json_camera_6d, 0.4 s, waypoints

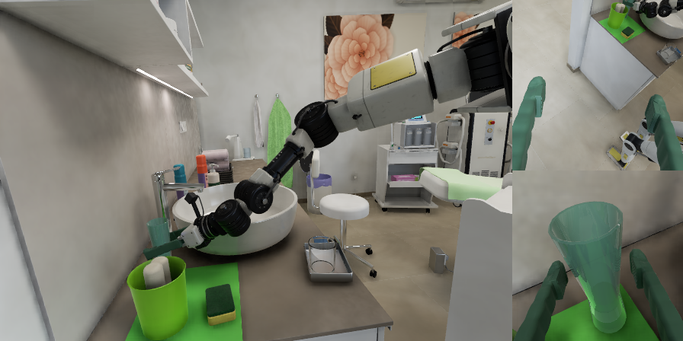R -279 217 720, -87 37 31, 24 -23 94, 79. L 326 -23 -236, -53 47 70, 65 -30 70, 124. Camera 1220, -7 -97 -22
{"right": {"position": [-0.279, 0.217, 0.720], "rotation": [-0.424, -0.899, -0.112, 0.236, -0.229, 0.944], "gripper": 0.079}, "left": {"position": [0.326, -0.023, -0.236], "rotation": [-0.538, -0.829, 0.153, 0.653, -0.296, 0.697], "gripper": 0.124}}

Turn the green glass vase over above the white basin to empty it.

{"right": {"position": [-0.279, 0.216, 0.721], "rotation": [-0.435, -0.893, -0.111, 0.229, -0.229, 0.946], "gripper": 0.038}, "left": {"position": [0.326, -0.023, -0.236], "rotation": [-0.538, -0.829, 0.152, 0.653, -0.296, 0.697], "gripper": 0.124}}
